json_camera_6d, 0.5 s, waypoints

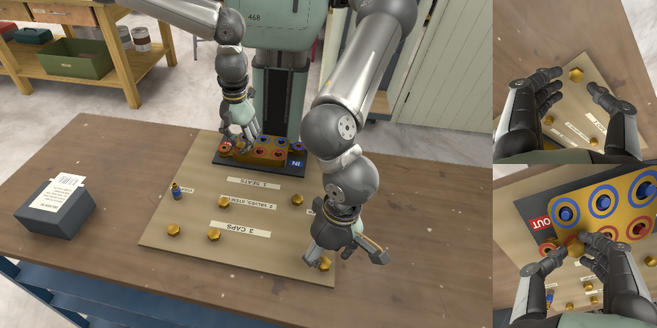R -18 -60 819, 7 71 70, 91 24 -34, 22, tips 0 -19 145, 23 14 145, 0 21 147, -23 14 145. L 164 181 585, 7 68 73, -82 46 -35, 38, tips 0 28 145, 23 -27 146, 0 -27 146, -23 -27 146. Base. Camera 618, -2 -70 -71
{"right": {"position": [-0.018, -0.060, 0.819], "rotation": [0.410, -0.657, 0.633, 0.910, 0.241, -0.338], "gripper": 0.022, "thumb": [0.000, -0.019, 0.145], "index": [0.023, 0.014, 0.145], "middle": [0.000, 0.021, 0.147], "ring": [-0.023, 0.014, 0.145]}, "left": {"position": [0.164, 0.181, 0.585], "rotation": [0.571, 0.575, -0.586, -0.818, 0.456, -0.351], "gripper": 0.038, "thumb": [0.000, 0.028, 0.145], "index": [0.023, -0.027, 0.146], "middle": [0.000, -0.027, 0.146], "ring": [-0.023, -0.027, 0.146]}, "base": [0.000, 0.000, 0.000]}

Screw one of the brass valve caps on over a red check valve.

{"right": {"position": [-0.016, -0.060, 0.819], "rotation": [0.888, -0.341, 0.308, 0.457, 0.589, -0.666], "gripper": 0.021, "thumb": [0.000, -0.020, 0.145], "index": [0.023, 0.014, 0.145], "middle": [0.000, 0.022, 0.147], "ring": [-0.023, 0.014, 0.145]}, "left": {"position": [0.165, 0.180, 0.585], "rotation": [0.571, 0.574, -0.586, -0.818, 0.456, -0.350], "gripper": 0.038, "thumb": [0.000, 0.029, 0.145], "index": [0.023, -0.028, 0.146], "middle": [0.000, -0.027, 0.146], "ring": [-0.023, -0.027, 0.147]}, "base": [0.000, 0.000, 0.000]}
